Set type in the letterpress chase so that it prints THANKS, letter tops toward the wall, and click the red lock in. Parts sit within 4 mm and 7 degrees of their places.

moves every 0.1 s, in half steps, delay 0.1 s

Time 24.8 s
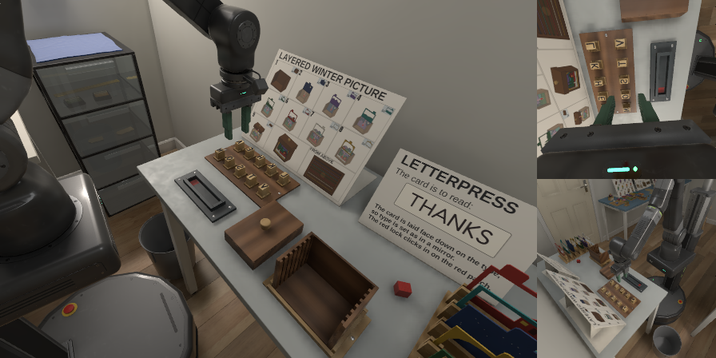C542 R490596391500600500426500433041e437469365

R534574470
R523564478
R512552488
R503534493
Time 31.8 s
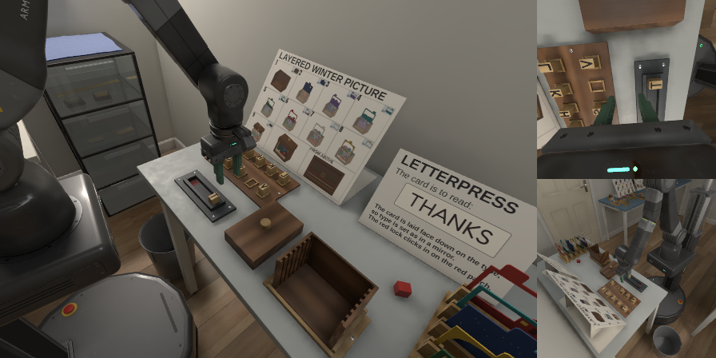C542 R484614379500600500426500433041e443472367

R555504588
R552504583
R546502572
R538500559
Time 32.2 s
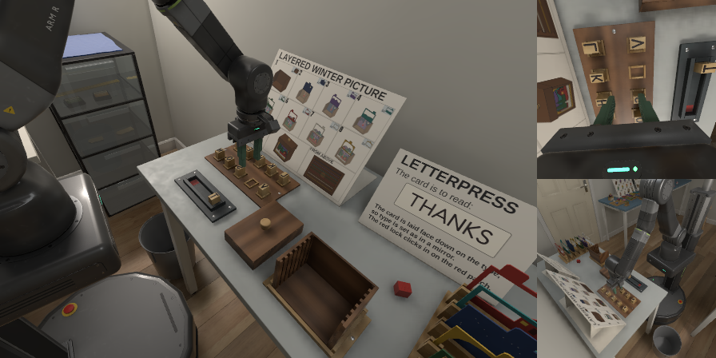C542 R497615398500600500426499433041e448480376

R527500542
R517500528
R508500513
R503500504
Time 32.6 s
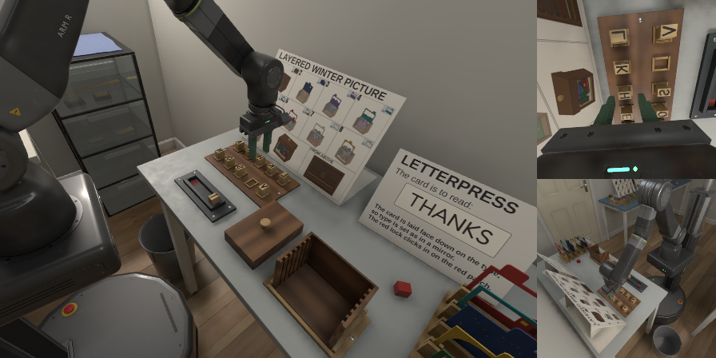C542 R502616407500600500426500433041e450484381

hold
hold
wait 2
R500512498
R500524498
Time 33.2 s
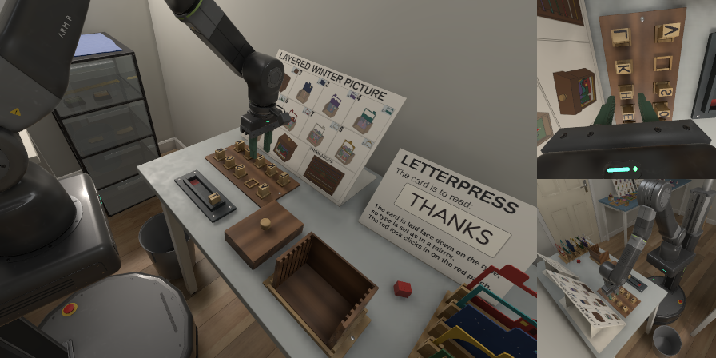C542 R502616407500600500426500433041e451484381

R500528500
R498520500
R498510498
hold
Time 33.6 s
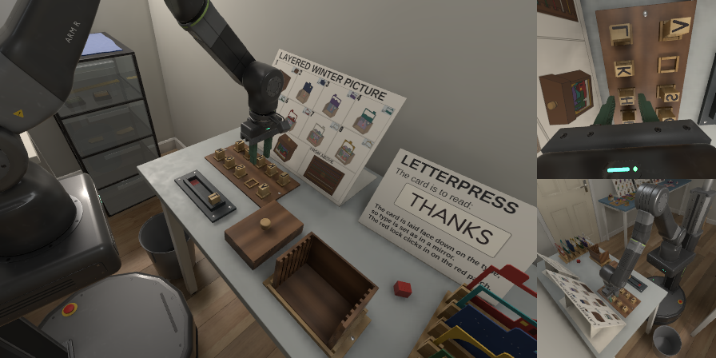C542 R502621407500600500426500433041e453488383

hold
hold
R500500500500500498460
hold
R498498498
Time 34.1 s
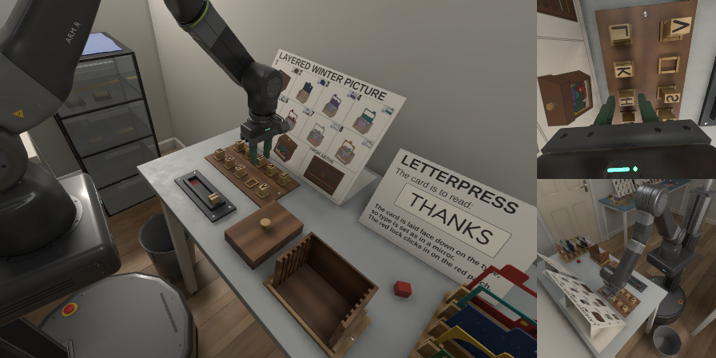C542 R502622407501600500426500433041e453488383

hold
hold
hold
R500492500
R500478500
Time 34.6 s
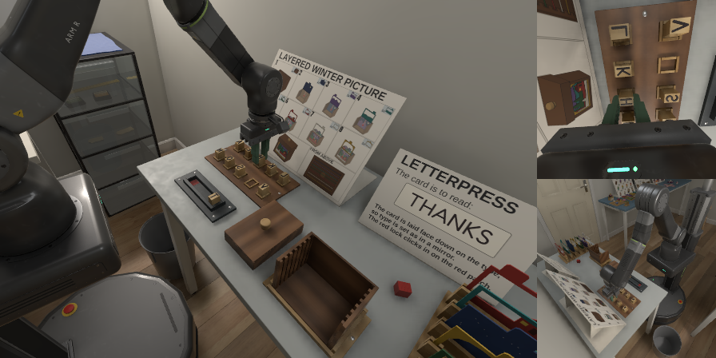C542 R502621407501600500426500433023e453488383

R490460489
R477446471
R459452448
R444478428
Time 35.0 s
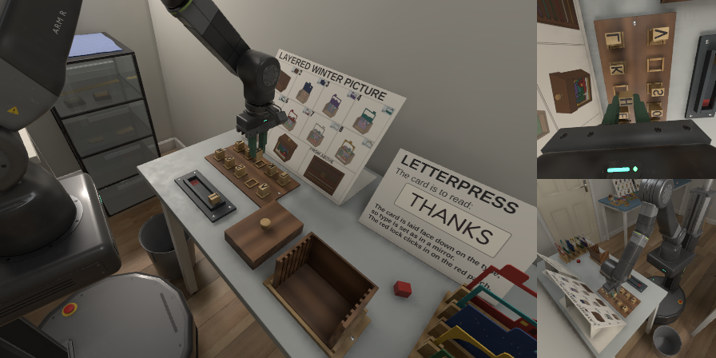C542 R499612403501600500426501433023e449482379

R434498416500500502500
R431502414
R434502416
R436502419
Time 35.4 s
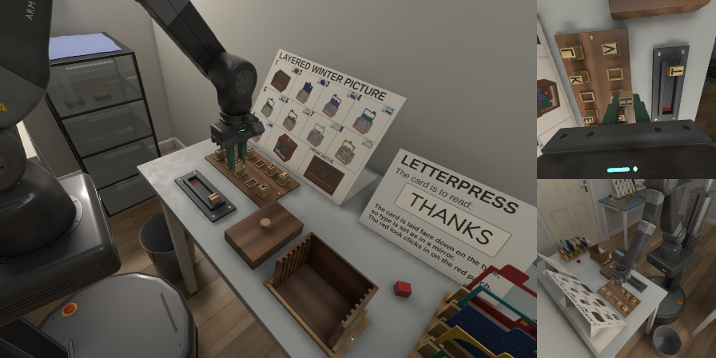C542 R485611385500600501426501433023e442473370

R442502428
R452500441
R465500457
R477500471
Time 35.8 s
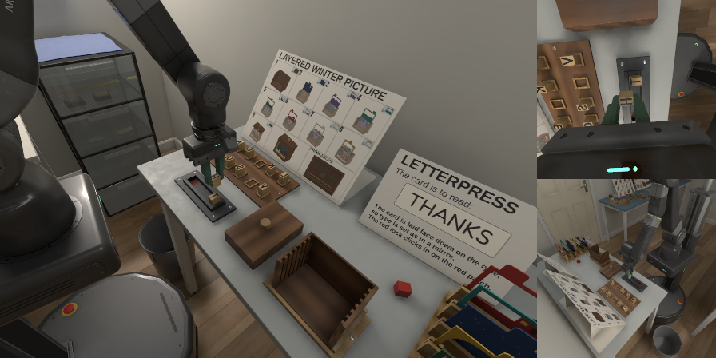C542 R474612371500600501426501433023e438469364

R487500484
hold
hold
hold
hold
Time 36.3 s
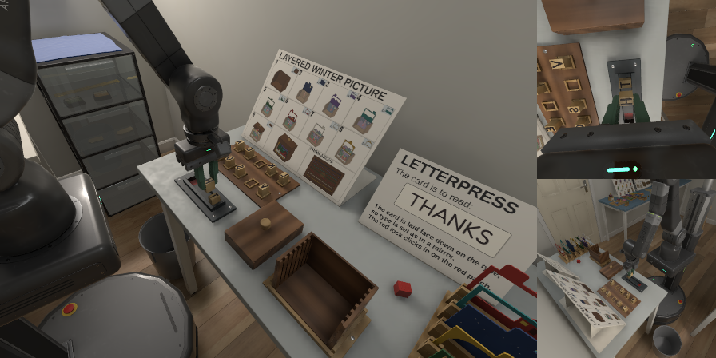C542 R471612368500600500426500433023e437468362

hold
R500510500
R500520500
R498526500
R498526498
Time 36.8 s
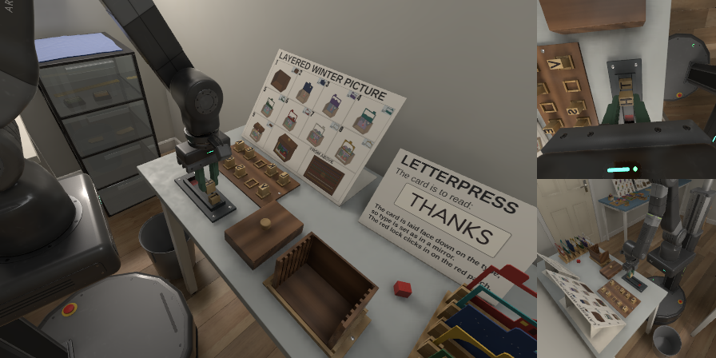C542 R472614368500600500426500433023e439469364

R498524498
R500520500
R502514498
R501510496
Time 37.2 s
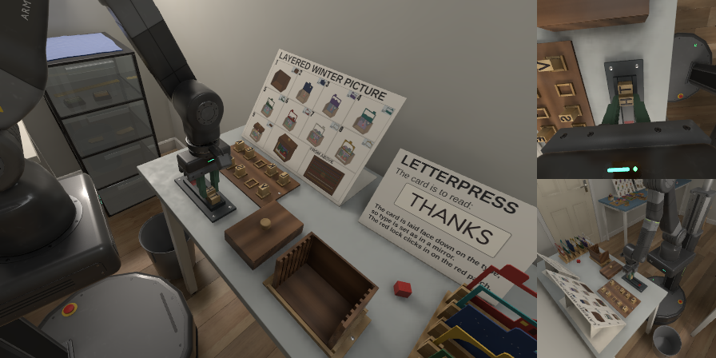C542 R472620368500600500426500433023e444473367

R501504496
hold
hold
hold
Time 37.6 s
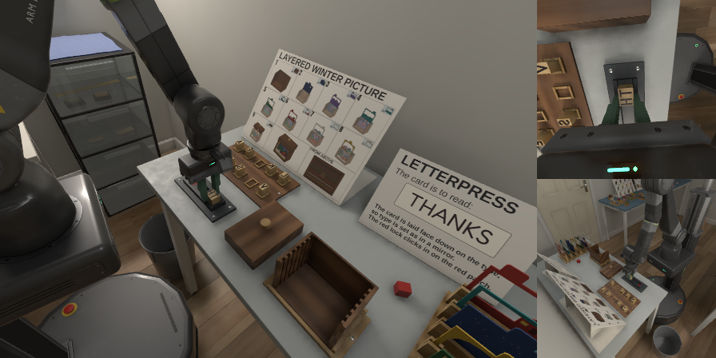C542 R472621368500600500426500433023e445474368

R498500500500500500518
hold
hold
hold
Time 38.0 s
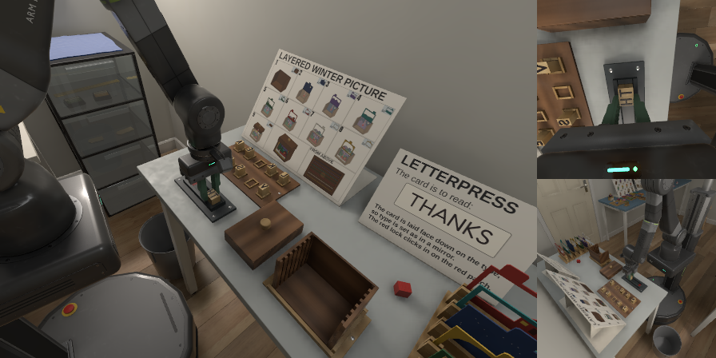C542 R472621368500600500426500433025e445474368

hold
hold
R500492498
R500478498
R502468514
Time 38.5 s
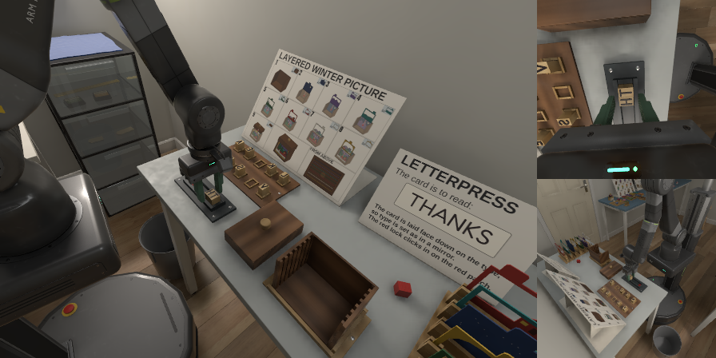C542 R472621368500600500426500433041e445474368

R507464541
R515472568
R520488588
R522500598
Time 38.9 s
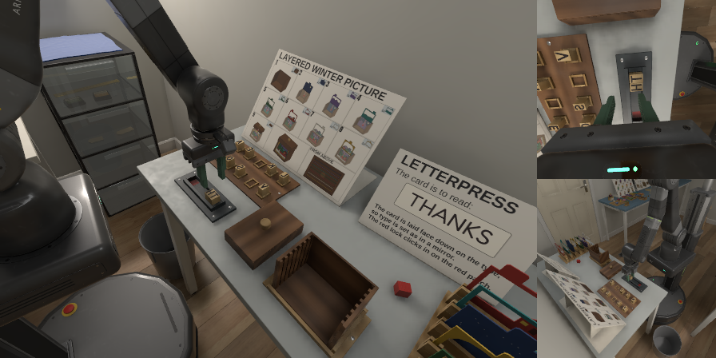C542 R475614379500600500426500433041e438471370

R521504602
R520504600
R522502600
R522502596
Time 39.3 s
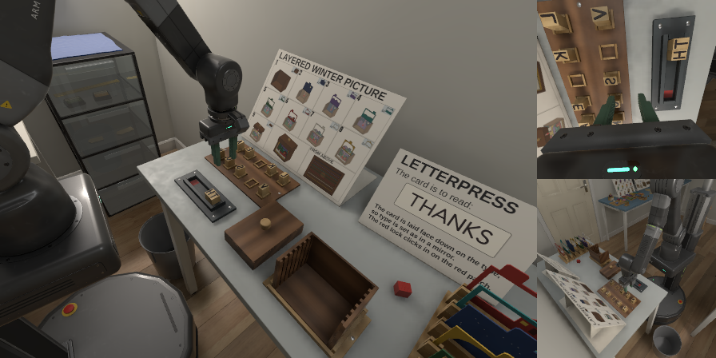C542 R479615398500600500426500433041e439475378

R521502590
R517502578
R515500565
R510500547
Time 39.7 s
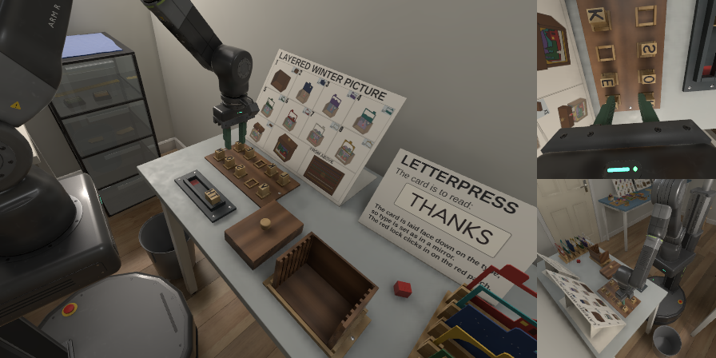C542 R484615418500600500426500433041e439481387

R507500529
R504498514
R501498504
hold
